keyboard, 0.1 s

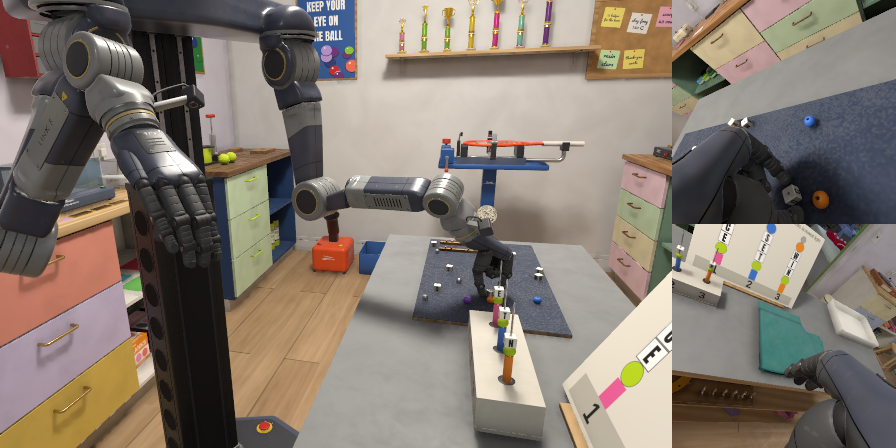R -188 163 500, 0 100 0, 75 0 -66, 96, tips 15 -12 123, 21 106 124, 4 106 125, -13 107 122, -28 104 102. L 319 388 836, 0 100 0, -96 0 -28, 13, tips 15 -27 125, 15 -67 126, 7 -44 74, -10 -40 66, -21 -39 59. Base. Camera 412, 0 28 96, 100 2 0

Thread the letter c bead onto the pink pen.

L> index 0 0 -1
